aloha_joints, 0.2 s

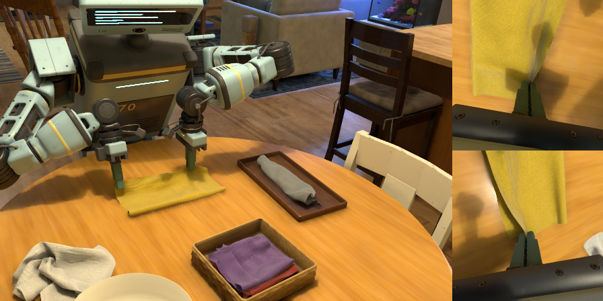R joints 90 41 -61 143 -126 111 172, 408 -163 40, 39 0 -92, 92 2 39, 2. L joints 140 23 -107 119 98 -74 4, 406 57 47, 0 0 -100, -100 -1 0, 2. Torso joints 293. Base. Camera 1450 -469 717, -75 47 -47, 51 86 5
[2.446, 0.397, -1.867, 2.075, 1.709, -1.288, 0.064, 0.02, 1.579, 0.721, -1.068, 2.493, -2.203, 1.944, 3.008, 0.02, 0.293, 0.000, 0.000, 0.000]

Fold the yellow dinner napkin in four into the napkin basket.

[2.426, 0.386, -1.878, 2.060, 1.689, -1.279, 0.065, 0.03, 1.560, 0.732, -1.082, 2.500, -2.230, 1.931, 3.006, 0.02, 0.293, 0.000, 0.000, 0.000]
